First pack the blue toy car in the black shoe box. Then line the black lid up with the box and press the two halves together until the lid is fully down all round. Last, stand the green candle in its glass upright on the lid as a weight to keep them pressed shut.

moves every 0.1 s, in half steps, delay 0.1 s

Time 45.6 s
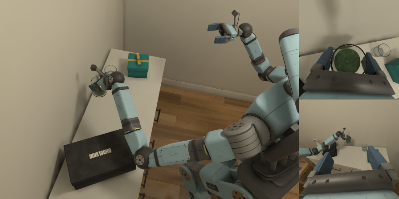C553 R596689500402507481481502598094e708760507 L450752451436567538551500586080e518754348

L513498390500502500500
L513500390e510490382
L514500388e517486383
L514500388500502500500e519476382
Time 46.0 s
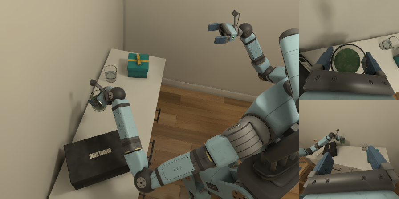C553 R596689500402507481481502598094e708760507 L453753427436567539552500586080e520752322

L513498390e524466382
L515498391e529462385
L515498391499502502500e538464389
L515500391e550474397
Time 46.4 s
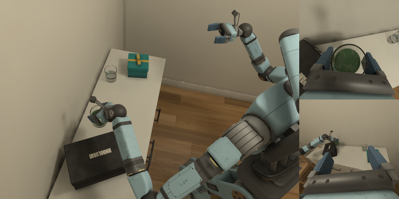C553 R596689500402507481481502598094e708760507 L456753404437567540553500585080e527745297

L514498388e561488410
L513498390500500500500e571500422
L512500396e574506434
L510500404500500500500e572510447
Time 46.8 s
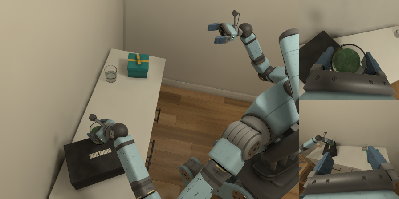C553 R596689500402507481481502598094e708760507 L459753381437567541554500584080e541744280

L508500428
L507498452
L504498475499500502500
L500498491
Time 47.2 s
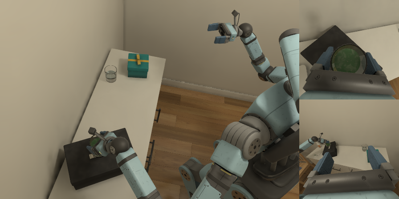C553 R596689500402507481481502598094e708760507 L461753369437567541554500584080e550745274

hold
hold
L500504500e498492495
L502510501e496482489
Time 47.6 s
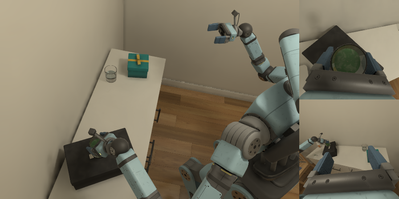C553 R596689500402507481481502598094e708760507 L460753369437566541554500584080e550745274

L503518499e496476487
L501522498e498484490
L501522498
L502518501
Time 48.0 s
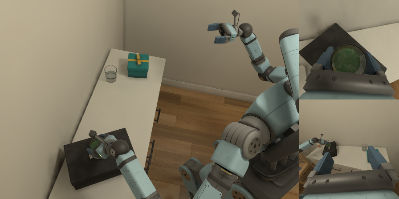C553 R596689500402507481481502598094e708760507 L460759369437566541554500584080e550741272

L502512501
L500506500500500500514
hold
hold
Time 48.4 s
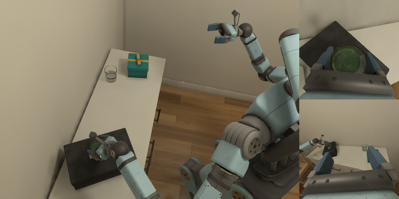C553 R596689500402507481481502598094e708760507 L460761369437566541554500584086e550742272

hold
hold
hold
L507494495
L516484490
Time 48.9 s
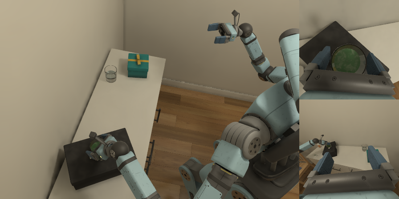C553 R596689500402507481481502598094e708760507 L460760369437566541554500584094e550742272

L530468481
L539452475
L549440469e539498477
L551432465e541498476
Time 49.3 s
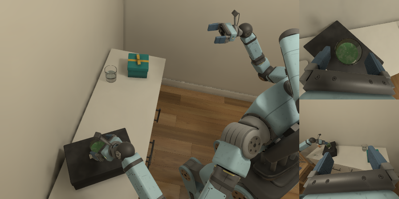C553 R596689500402507481481502598094e708760507 L469750363437566541554500584094e557741267

L551428465e538496479
L548432468
L537448476
L522466487
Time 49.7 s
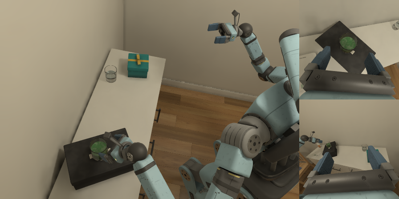C553 R596689500402507481481502598094e708760507 L479736357437566541554500584094e565740263

L510484494
hold
hold
hold
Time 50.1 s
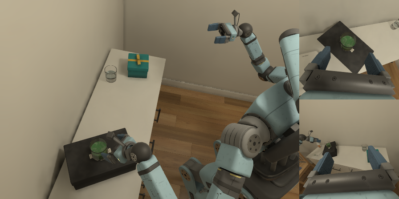C553 R596689500402507481481502598094e708760507 L481734356437566541554500584094e565740262

hold
hold
hold
hold
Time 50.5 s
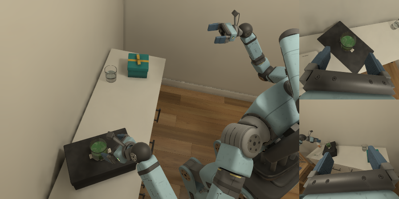C553 R596689500402507481481502598094e708760507 L481734356437566541554500584094e565740262

hold
hold
hold
hold
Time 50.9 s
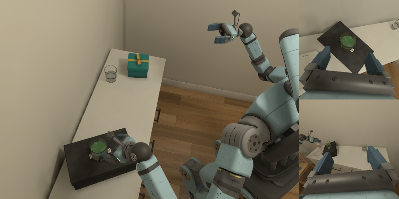C553 R596689500402507481481502598094e708760507 L481734356437566541554500584094e565740262

done
